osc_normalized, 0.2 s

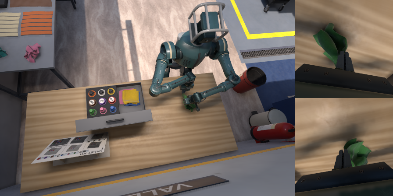R 306 -75 95, 22 0 -98, 0 100 0, 2. L 412 -76 95, -9 0 -100, 0 -100 0, 2. Base. Camera 678 -597 1287, -29 16 -94, 20 98 10

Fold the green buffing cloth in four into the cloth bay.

[-0.024, -0.073, -0.086, 0.000, 0.000, 0.000, 0.94, -0.019, -0.068, -0.087, 0.000, 0.000, 0.000, 0.94, 0.000, 0.000, 0.000]
